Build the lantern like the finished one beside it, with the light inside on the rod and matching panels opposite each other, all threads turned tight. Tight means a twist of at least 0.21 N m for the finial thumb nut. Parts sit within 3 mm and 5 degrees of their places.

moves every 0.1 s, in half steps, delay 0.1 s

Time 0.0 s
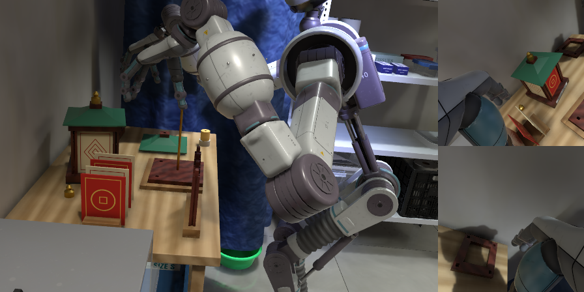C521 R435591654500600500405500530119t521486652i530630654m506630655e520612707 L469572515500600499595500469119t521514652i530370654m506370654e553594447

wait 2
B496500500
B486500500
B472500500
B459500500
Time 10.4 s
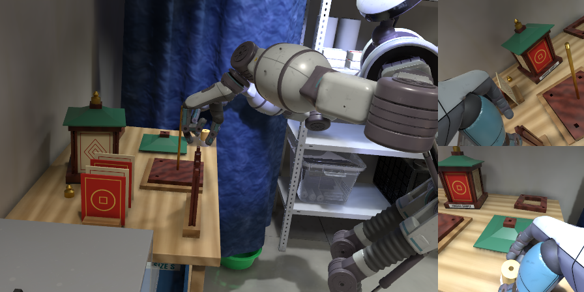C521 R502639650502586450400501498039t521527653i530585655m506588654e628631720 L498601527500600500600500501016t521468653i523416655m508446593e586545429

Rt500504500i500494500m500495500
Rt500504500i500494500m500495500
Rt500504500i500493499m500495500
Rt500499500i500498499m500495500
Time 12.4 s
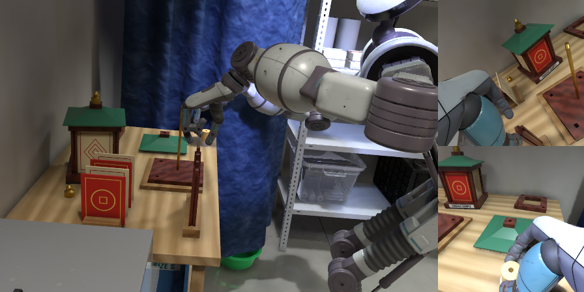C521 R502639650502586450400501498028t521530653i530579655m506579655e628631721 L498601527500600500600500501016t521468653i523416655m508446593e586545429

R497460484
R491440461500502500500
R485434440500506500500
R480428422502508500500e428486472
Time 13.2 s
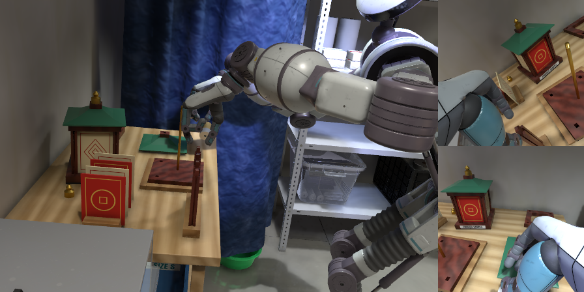C521 R496614626498587450400501506012t522541651i530571653m506576653e604626710 L498601527500600499600500501016t521468653i523416655m508446593e586545429

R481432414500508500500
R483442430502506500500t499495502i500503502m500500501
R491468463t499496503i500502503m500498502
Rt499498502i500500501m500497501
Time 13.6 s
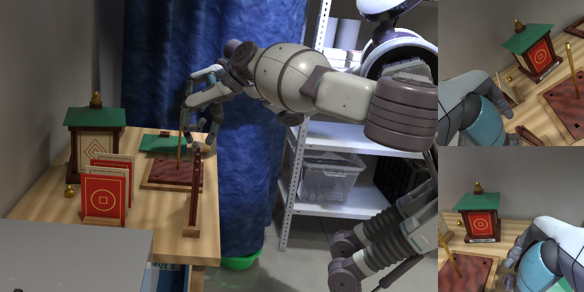C521 R492603613496587451400501510013t522540652i530572654m506574654e591622701 L498601527501600499600499501016t521468653i523416655m508446593e586545429

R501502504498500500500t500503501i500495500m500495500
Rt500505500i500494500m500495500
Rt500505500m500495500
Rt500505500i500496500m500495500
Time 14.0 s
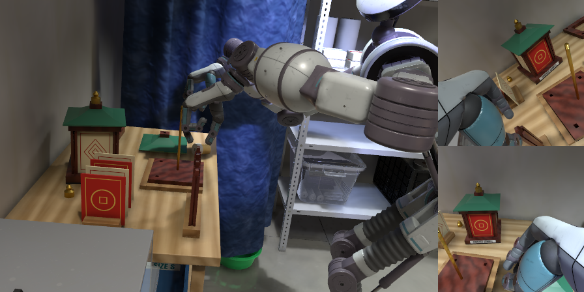C521 R492603613496587451401501510003t521544653i530567655m506568655e592623701 L498600527500600499600500501016t521468653i523416655m508446593e586545429

Rt500504500
R502504502500502500500t500499500i500506500m500505500
R508516509498510502500t500494500i500511500m500510500
R513528514494520503500t500491500i500514500m500512500
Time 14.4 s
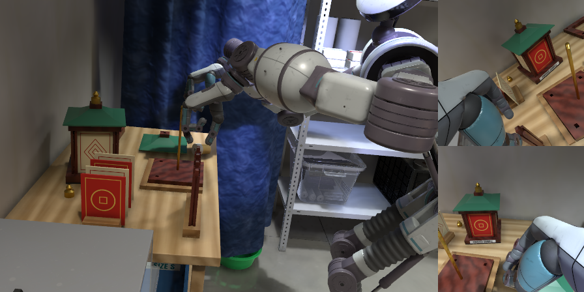C521 R493604613494587450401500512005t522545653i530570655m506570654e593624702 L498600527500600500600500501016t521468653i523416655m508446593e586545429

R515538518493528505500t500489500i500512500m500512500
R518540519491532506500t500489500i500511500m500511500
R519542517491534506500t500488500i500510500m500511500
R519542517491534506500t500489500i500510500m500511500
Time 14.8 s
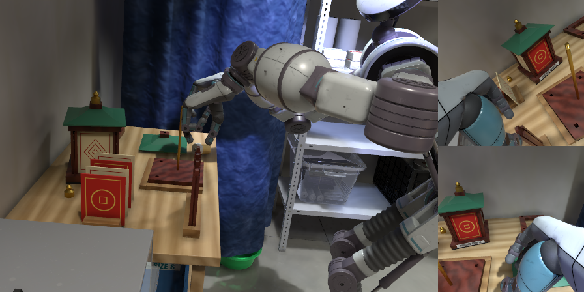C521 R496612617480583448406498534033t521531653i530585655m506585654e603633701 L498600527500600500600500501016t521468653i523416655m508446593e586546428

R519542517491534506500t500489500i500510500m500510500
R519544517491536506500t500493500
R519544517491536506500e551546477
R519542515491536506500e550544475
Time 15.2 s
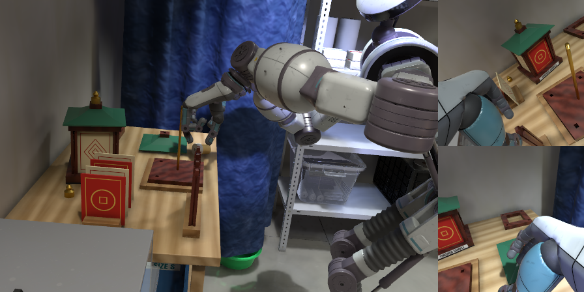C521 R499620621464578449417498556053t521521653i530595655m506595654e614644697 L498600527500600500600500501016t521468653i523416655m508446593e586546428

R517542515491534506500
R517544513491534506500
R514546512491536506500
R514542510493534505500
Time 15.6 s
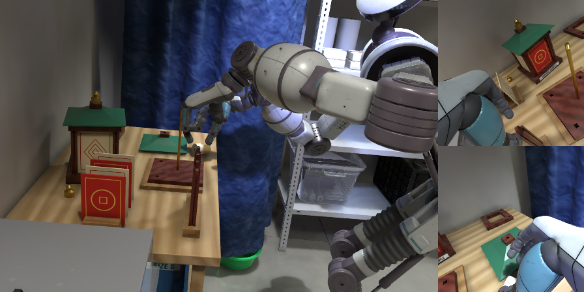C521 R502628625448573454433500575054t521521653i530595655m506595654e625653689 L498600527500600500600500501016t521468653i523416655m508446593e586546429

R511536506495526505500e533526470
R507528505496516503500e523516484
R503516504
R500506502500502500500
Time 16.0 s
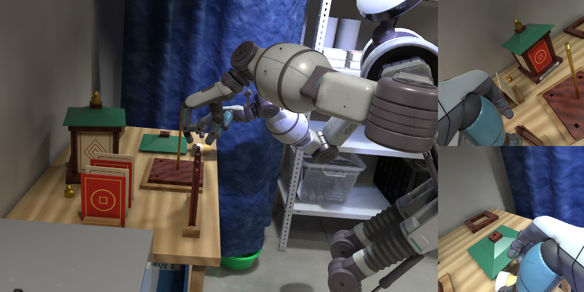C521 R503634626441570459444501583054t521521653i530595655m506595654e630657685 L498600527500600500600500501016t521468653i523416655m508446593e586545429

hold
hold
R500516500
R500530500500502500500
R502540500
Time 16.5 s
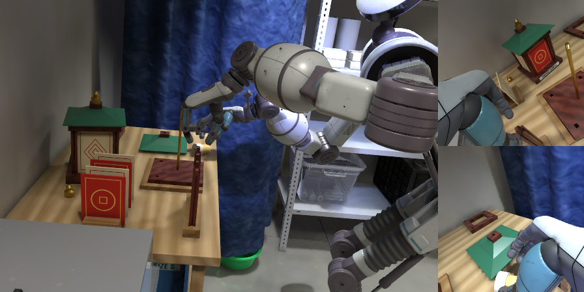C521 R503636626441570460444500583054t521521653i530595655m506595654e632657684 L498600527500600500600500501016t521468653i523416655m508446593e586545429

R500538500e523506504
R500536500
R500530502
R500518500
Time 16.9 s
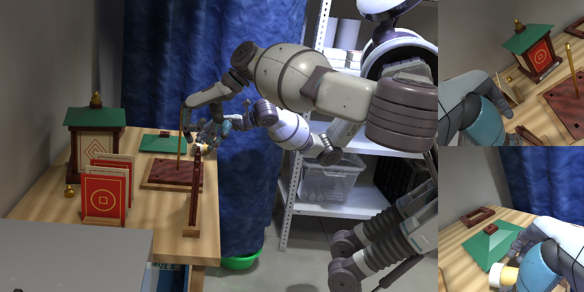C521 R503643626441570460444500583054t521521653i530595655m506595654e636658684 L498600527500600500600500501016t521468653i523416655m508446593e586545429

hold
hold
Rt500503500i500498500m500498500
Rt500506500i500495500m500495500
Ri500495500
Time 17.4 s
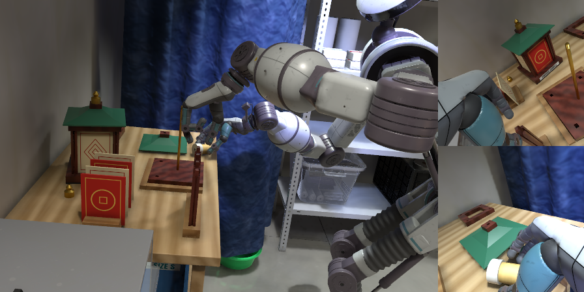C521 R503645626441570460445500583051t521522653i530594655m506594654e636659684 L498600527500600500600500501016t521468653i523416655m508446593e586545429

Rt500504500i500494500m500495500
Rt500504500i500494500m500495500
Ri500494500m500495500
Rt500504500i500494500m500495500
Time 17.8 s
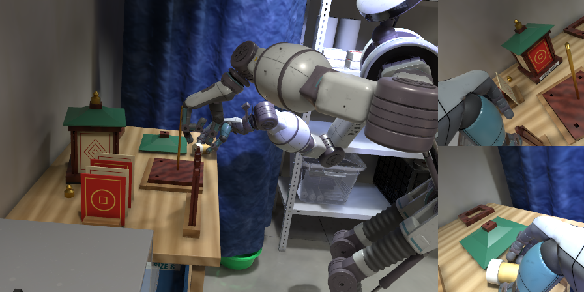C521 R503645626441570460445500583038t522528653i530587655m506587654e636659684 L498600527500600500600500501016t521468653i523416655m508446593e586545429

Rt500504500i500494500m500495500
Rt500504500i500494500m500495500
Rt500499500i500499500m500495500
Rt500505499i500496499m500499500
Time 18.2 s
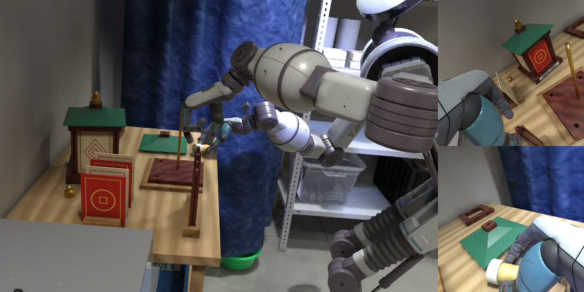C521 R503645626441570460445500583031t522530654i530581655m506582655e636659684 L498600527500600500600500501016t521468653i523416655m508446593e586545429

Rt501512498i500493498m500499499
Rt501518496i500491497m500497498
Rt501516496
Rt501516496i499489497m500493498
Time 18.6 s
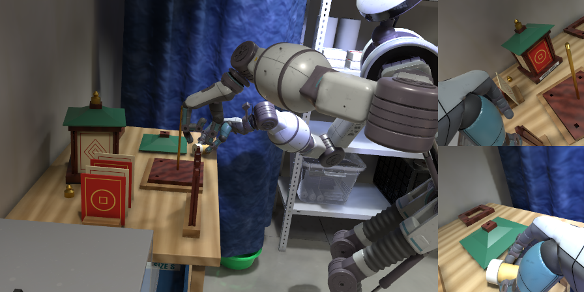C521 R503645626441570460445500583028t522532653i530580655m506582655e636659684 L498600527500600500600500501016t521468653i523416655m508446593e586545429

hold
hold
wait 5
R500498500
R500482500
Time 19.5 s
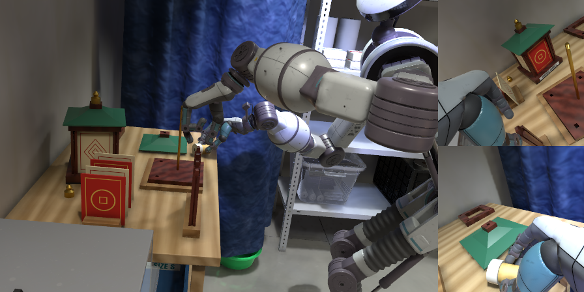C521 R503645626441570460445500583028t522533653i530580655m505582655e636659684 L498600527500600500600500501016t521468653i523416655m508446593e586545429

R500464500
R500456500e476492504
R500460500e477490506
R500476500
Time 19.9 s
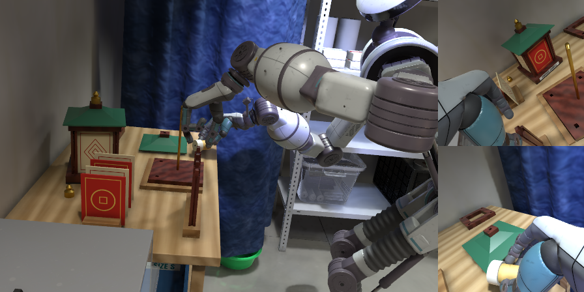C521 R503638626441570460445500583027t522533653i530579655m505582655e632657685 L498600527500600500600500501016t521468653i523416655m508446593e586545429

hold
hold
hold
R500482500504496501500
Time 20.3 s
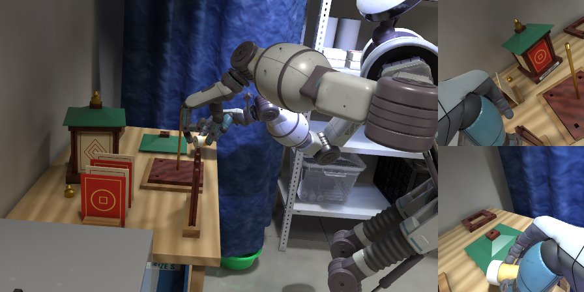C521 R503636626441570460445500583027t522533653i530579655m505582655e631657684 L498600527500600499600500501016t521468653i523416655m508446593e586545429

R500464500511490502500
R500456500519482503500
R500460498525476504500e475468551
R498460498527474505500e474462558
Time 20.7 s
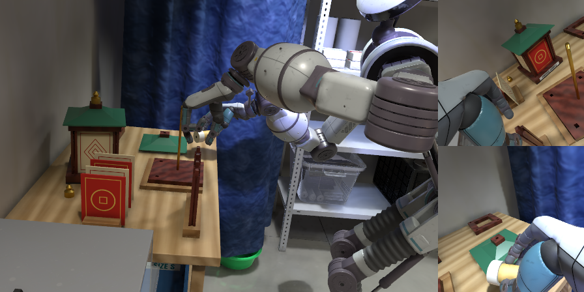C521 R503629626444573462436490576027t522533653i530579655m505582655e627653690 L498600527500600500600500501016t521468653i523416655m508446593e586545429

R498462500527474505500e475460555
R500462498527474505500e477460553
R500460498527472505500
R500460498529472505500
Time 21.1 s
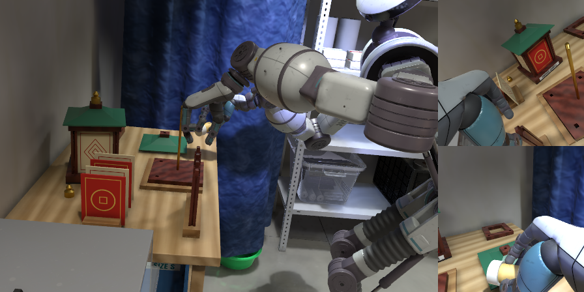C521 R503621626447579468424473559027t522533653i530579655m505582655e622644701 L498601527500600499600500501016t521468653i523416655m508446593e586546429

R498460498529474503500
R497462496527474503500
R499462494527474505500
R499462494527474505500e475448543
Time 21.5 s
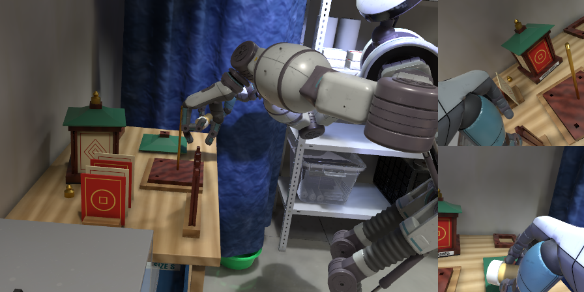C521 R503613625450583476415459534027t522533653i530579655m505582655e616635710 L498600527500600499600500501016t521468653i523416655m508446593e586545429

R498462490527472505500
R496464489527472503500
R495466485527472503500t500516496i500491497m501493497
R495466483529474505500
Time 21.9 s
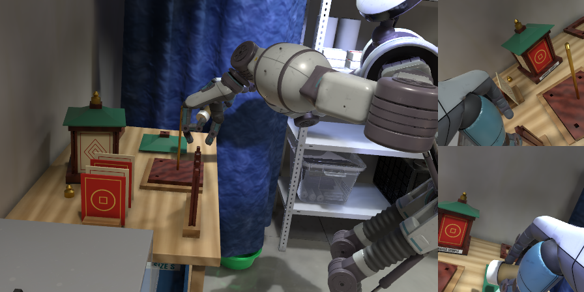C521 R502607623451586483413453512027t522533653i530579655m505582655e610625717 L498600527500600499600500501016t521468653i523416655m508446593e586545429

R494468481529474505500
R494470477527474503500
R493470475527474503500
R493472473527474505500e466446514
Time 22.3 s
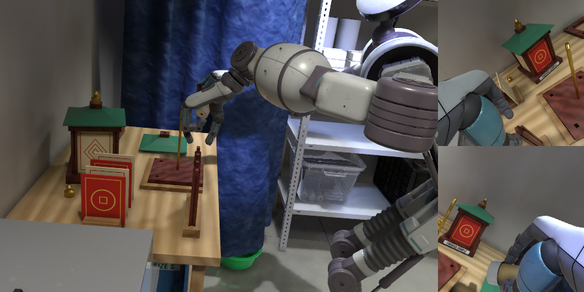C521 R501600619451587492414450486027t521533653i530579654m506582654e603615720 L498600527500600499600500501016t521468653i523416655m508446593e586545429

R491474473527472505500
R491478471527472503500
R492480469527474503500
R492480467527474505500
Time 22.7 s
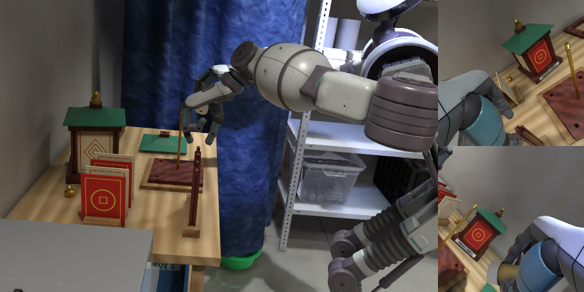C521 R499596614449586500421453460027t521533653i530579654m506582654e595604721 L498600527500600499600500501016t521468653i523416655m508446593e586545429

R490482467527474505500
R490484467529474503500
R492484467529474503500
R492484467527472505500
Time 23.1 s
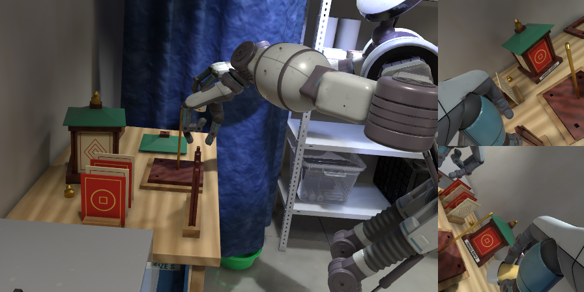C521 R497592607445583509432462437027t521533653i530579654m506582654e588594720 L498600527500600499600500501016t521468653i523416655m508446593e586545429

R490484467527472505500
R490484467527474503500e464442492
R492484467527474503500
R492484467527474503500
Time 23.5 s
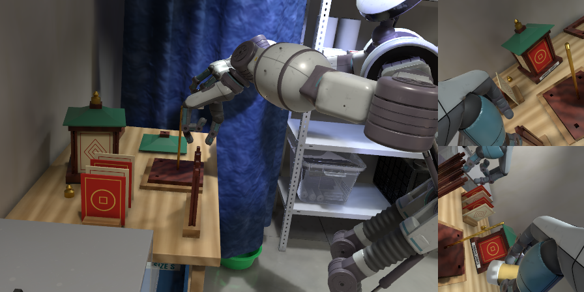C521 R495589600439578514449476417027t521533653i530579654m506582654e580583718 L498601527501600499600499501016t521468653i523416655m508446593e586545429

R492484467527474505500
R490484467529474505500
R492486467529474503500
R492484467529474503500
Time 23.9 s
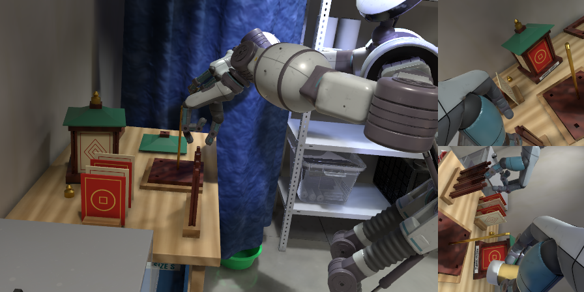C521 R493586594434573519466493406027t521533653i530579654m506582654e574572714 L498600527500600499600500501016t521468653i523416655m508446593e586545429

R491482463525474504500
R485474450519482503500
R477466431510490500500e453456441
R472460414504496499500e445460422
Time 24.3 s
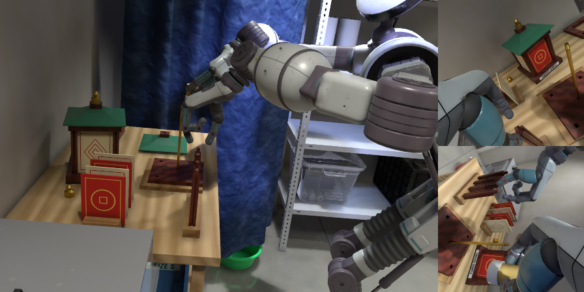C521 R490581584431569519477504403027t521533653i530579654m506582654e566563705 L498600527500600499600500501016t521468653i523416655m508446593e586545429

R472464410e449468418
R479480427
R486494454
R493504481
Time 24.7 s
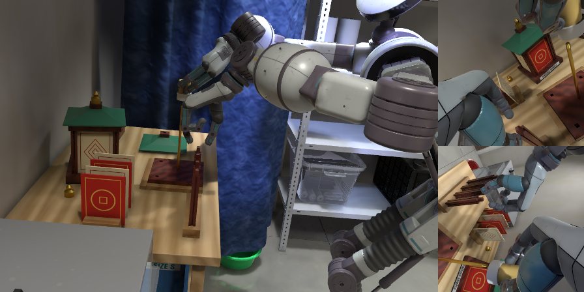C521 R485576569431569520477505403027t521533653i530579654m506582654e558558691 L498601526501600499600499501016t521468653i523416655m508446593e586545429

hold
hold
Rt502516496i499491498
hold
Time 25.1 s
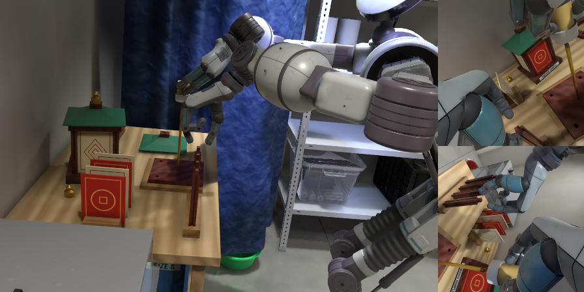C521 R485577569431569519477504403027t521533653i530579654m506582654e557559691 L498600527500600499600500501016t521468653i523416655m508446593e586545429

hold
hold
hold
hold
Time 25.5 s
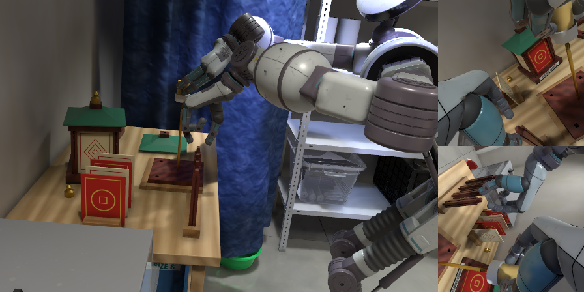C521 R485577569431569519477504403027t522533653i530579655m506582654e557559691 L498600527500600500600500501016t521468653i523416655m508446593e586545429

hold
hold
hold
hold
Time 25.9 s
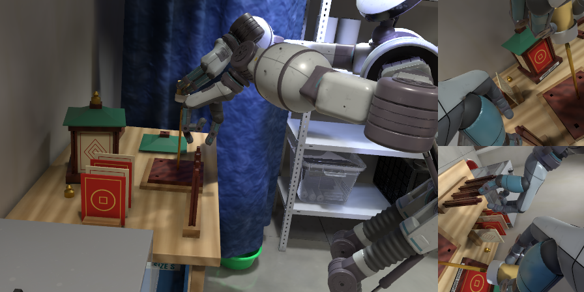C521 R485577569431569519477504403027t522533653i530579655m506582654e557559691 L498600527500600500600500501016t521468653i523416655m508446593e586545429

hold
hold
hold
hold
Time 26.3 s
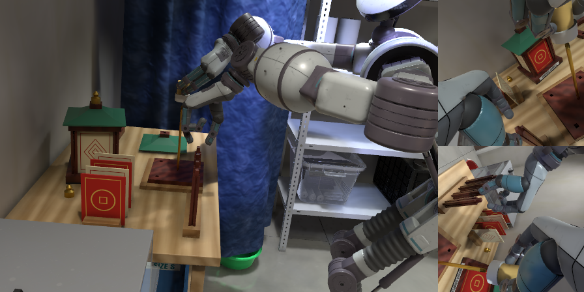C521 R485577569431569519477504403027t522533653i530579655m506582654e557559691 L498600527500600500600500501016t521468653i523416655m508446593e586545429

hold
hold
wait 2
R500502500
R500506500
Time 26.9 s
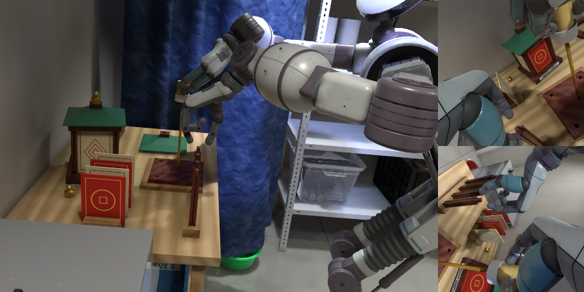C521 R485577569431569519477504403027t522533653i530579655m506582654e557559691 L498600527500600500600500501016t521468653i523416655m508446593e586545429

R502510500502500500500
R502510502502500498500
R502510502
R500512502
